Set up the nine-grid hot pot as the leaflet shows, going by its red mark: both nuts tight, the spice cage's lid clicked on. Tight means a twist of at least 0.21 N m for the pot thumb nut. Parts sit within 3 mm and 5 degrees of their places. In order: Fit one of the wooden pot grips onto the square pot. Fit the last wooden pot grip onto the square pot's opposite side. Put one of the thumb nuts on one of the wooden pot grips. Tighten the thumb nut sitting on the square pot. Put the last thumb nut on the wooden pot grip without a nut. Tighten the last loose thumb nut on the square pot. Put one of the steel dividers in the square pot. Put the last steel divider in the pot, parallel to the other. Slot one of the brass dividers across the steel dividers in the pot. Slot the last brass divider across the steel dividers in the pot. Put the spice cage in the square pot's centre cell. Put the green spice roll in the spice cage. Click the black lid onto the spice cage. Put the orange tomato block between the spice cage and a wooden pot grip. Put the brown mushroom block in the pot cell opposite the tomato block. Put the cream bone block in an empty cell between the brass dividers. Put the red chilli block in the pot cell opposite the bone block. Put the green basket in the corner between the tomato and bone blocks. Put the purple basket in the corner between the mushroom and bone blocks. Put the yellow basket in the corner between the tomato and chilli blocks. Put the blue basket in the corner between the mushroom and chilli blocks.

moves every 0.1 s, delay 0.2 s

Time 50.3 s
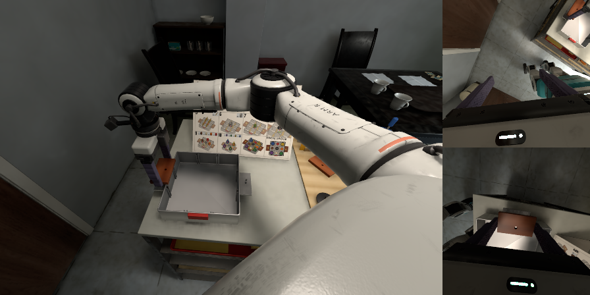C545 R446619346500600500504500600099e520544335 L398521235500600500582500557128e401484166 E466545

R496506500
hold
hold
hold
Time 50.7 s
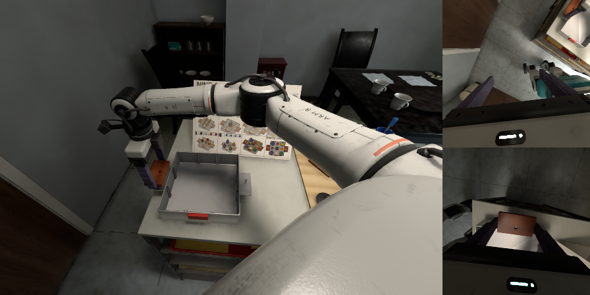C545 R443622346500600500504500600099e517545333 L398521235500600500582500557128e400484166 E466545

R500501500
R500502500499500500500
R500503500
R500503500
R500503500
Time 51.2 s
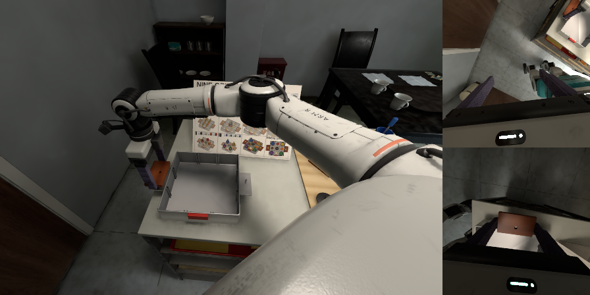C545 R443622346500600500504500600099e517546333 L398521235500600500582500557128e400484166 E466545

R499504500
R499505500
R500506500
R500505500
